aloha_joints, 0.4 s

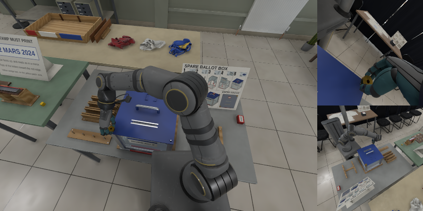R joints -26 37 32 86 17 75 -114, 254 368 273, 0 -1 -100, -95 30 0, 20, tips 13 22 104, 18 54 105, 3 55 105. Torso joints 580. Base. Head 0 56. Camera 11 160 820, 56 0 -83, 0 -100 0
[-0.452, 0.640, 0.561, 1.505, 0.296, 1.302, -1.991, 0.25, 0.013, 0.022, 0.104, 0.018, 0.054, 0.105, 0.003, 0.055, 0.105, 0.580, 0.000, 0.000, 0.000, -0.001, 0.978]

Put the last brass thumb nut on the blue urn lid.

[-0.451, 0.647, 0.560, 1.515, 0.294, 1.287, -1.997, 0.07, 0.015, 0.045, 0.096, 0.017, 0.039, 0.099, 0.003, 0.047, 0.102, 0.580, 0.000, 0.000, 0.000, -0.002, 0.978]
